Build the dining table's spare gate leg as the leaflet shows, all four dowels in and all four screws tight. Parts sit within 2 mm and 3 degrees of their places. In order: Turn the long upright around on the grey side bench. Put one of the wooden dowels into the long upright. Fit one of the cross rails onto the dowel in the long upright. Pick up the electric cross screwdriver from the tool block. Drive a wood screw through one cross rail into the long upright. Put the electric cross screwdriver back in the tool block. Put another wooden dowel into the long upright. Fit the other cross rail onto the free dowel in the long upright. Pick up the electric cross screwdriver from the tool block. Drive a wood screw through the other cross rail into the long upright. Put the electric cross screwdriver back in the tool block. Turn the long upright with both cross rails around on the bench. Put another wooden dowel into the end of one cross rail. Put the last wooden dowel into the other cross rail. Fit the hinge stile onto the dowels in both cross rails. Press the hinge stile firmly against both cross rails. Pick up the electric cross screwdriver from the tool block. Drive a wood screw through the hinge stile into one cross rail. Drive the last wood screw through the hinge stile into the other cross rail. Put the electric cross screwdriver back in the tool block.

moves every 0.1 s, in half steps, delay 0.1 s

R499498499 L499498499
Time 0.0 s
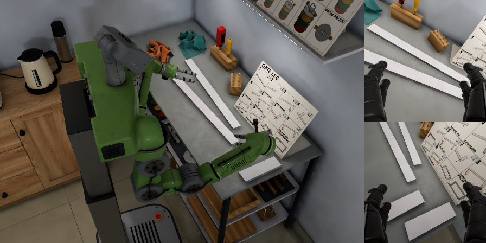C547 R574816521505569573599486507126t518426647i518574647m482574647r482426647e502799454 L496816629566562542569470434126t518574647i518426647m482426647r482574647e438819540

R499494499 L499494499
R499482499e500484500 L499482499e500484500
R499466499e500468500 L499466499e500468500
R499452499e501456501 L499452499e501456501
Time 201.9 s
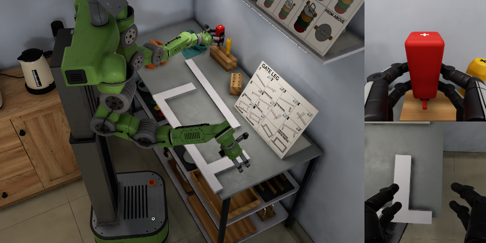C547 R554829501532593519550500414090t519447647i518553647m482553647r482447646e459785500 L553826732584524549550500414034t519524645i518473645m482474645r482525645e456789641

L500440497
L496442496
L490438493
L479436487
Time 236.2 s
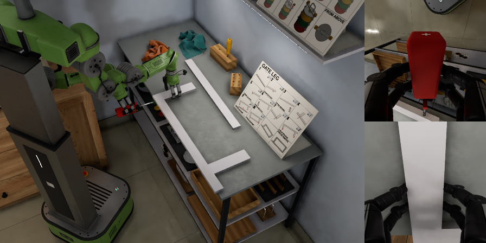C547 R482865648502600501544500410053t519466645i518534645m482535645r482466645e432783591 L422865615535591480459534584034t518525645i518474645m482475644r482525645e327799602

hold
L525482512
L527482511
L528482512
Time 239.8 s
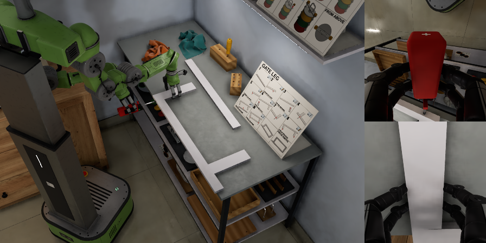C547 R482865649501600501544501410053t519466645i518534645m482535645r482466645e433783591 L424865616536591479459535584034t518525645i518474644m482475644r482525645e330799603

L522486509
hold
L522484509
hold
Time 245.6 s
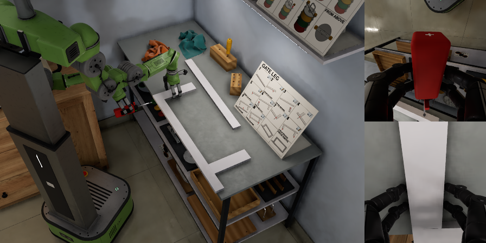C547 R482865649500600500544500410071t519456646i518543646m482543646r482456646e433782592 L420865614537591481459534585034t518527645i518477643m482477643r482528645e324799601

Ri500506500 Lm500556456
Ri500499500m500499500
Rr500498500
Ri500497500m500496500
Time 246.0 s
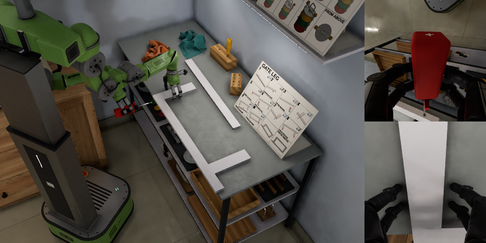C547 R482865649500600500544500410080t519453646i518549646m482549646r482454646e433782592 L420865614537591481459534585034t518527645i518477643m482477643r482528645e324799601

hold
Rr500497500
hold
R499496499 L497494500
R499478499 L496474498
R497454500r500499500 L494450497
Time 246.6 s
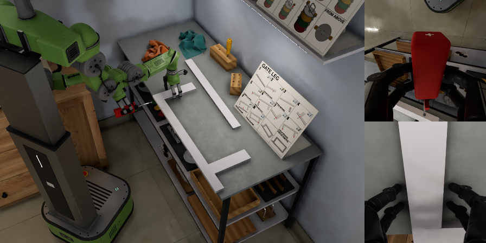C547 R482865649500600500544500410079t519453646i518548646m482547646r482452646e433782592 L420865614537591481459534585034t518527645i518477643m482477643r482528645e324799601

R497426500r500501500e493484493 L493424496e497488500
R494412497t500497500i500502500m500503500r500498500e497494497 L492408497e497474500
R490404495t500494500i500505500m500506500r500495500 L490400495
R483406491 L492402497
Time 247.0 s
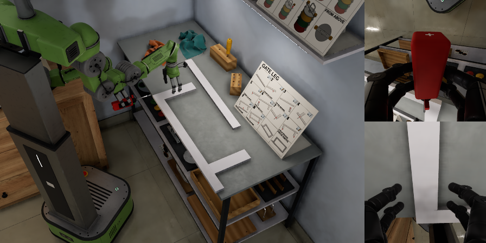C547 R481847648501600500544500410083t519450646i518549646m482549646r482450646e431779589 L418846614538591481459534585034t518527645i518477643m482477643r482528645e322794600

R472414485r500497500 L493418496
R465422483 L494436497
R462436483 L494464497
R468452486 L497484500
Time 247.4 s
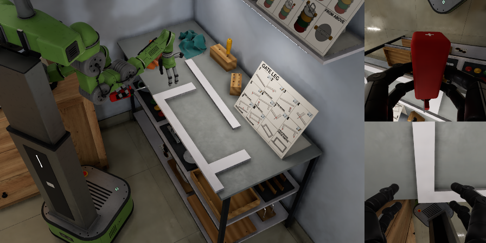C547 R476832646501600501544500410089t519447646i518552646m482553646r482447647e427775586 L418834613538591481459534585034t518527645i518477643m482477643r482528645e322791600

R481474491
hold
hold
hold
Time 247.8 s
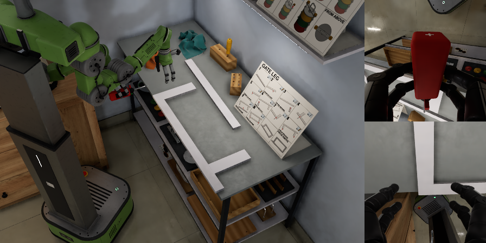C547 R473827644500600500544500410090t519447646i518552646m482553646r482447647e425772584 L418833613537591481459534585034t518527645i518477643m482477643r482528645e322790601

R497498497
B499498493
B496496482
B493492468
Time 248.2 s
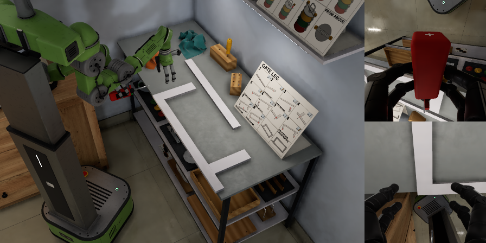C547 R475827641500600500542500409090t519447646i518552646m482553646r482447647e426772581 L419833611537591480461535585034t518527645i518477643m482477643r482528645e324790600

B491489456
L502496493501500501500 B489487445
B486485436
B484483428
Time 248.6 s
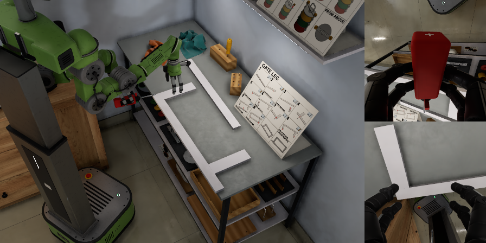C547 R489828614500600500527500404090t519447646i518552646m482553646r482447647e431772562 L429833593533591475475534591034t518527645i518477643m482477643r482528645e333790597

L496498498 B484482424
B483482422
B483482422
B483483424
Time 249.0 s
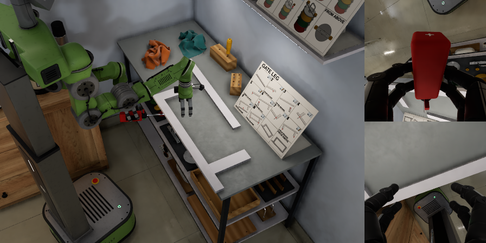C547 R500828576500600500508500400090t519447646i518552646m482553646r482447647e433772541 L437833567527591469493534594034t518527645i518477643m482477643r482528645e343790591

B485484429
B487485437
B489487446
B491490457
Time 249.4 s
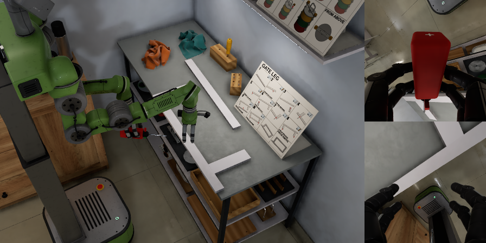C547 R504828533500600500486500401090t519447646i518552646m482553646r482447647e430772510 L440833538520591464513534593034t518527645i518477643m482477643r482528645e354790580

B493493469
B496496483
hold
hold
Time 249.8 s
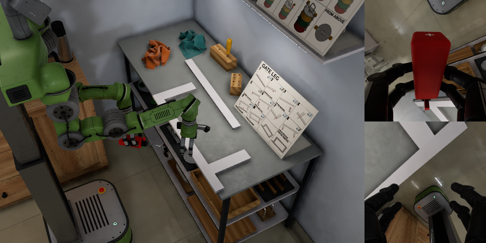C547 R503827521500600500480500402090t519447646i518552646m482553646r482447647e428772502 L440833530518591463519534592034t518527645i518477643m482477643r482528645e357790577

Lt501452471m499556455r499439453
hold
hold
hold
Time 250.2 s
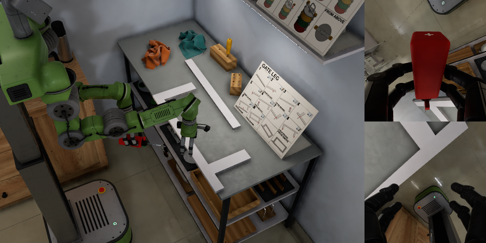C547 R503828522500600500481500402090t519447646i518552646m482553646r482447647e428772502 L440833530518591463519534592034t520527645i518477643m482478643r482528645e357790578

hold
hold
hold
L519494515496488501500
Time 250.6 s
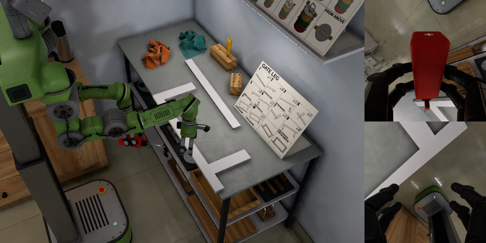C547 R503828521500600500481500402090t519447646i518552646m482553646r482447647e428772502 L440833530518591463519534592034t520527645i518477643m482478643r482528645e357790578

L541490530491476503500
L565484543484466504500
R499498501500498500500t500506500i500496500m500496500r500503500 L579482552481458504500
R497502511500486500500t500507500i500494500m500494500r500505500 L587480561480452505500
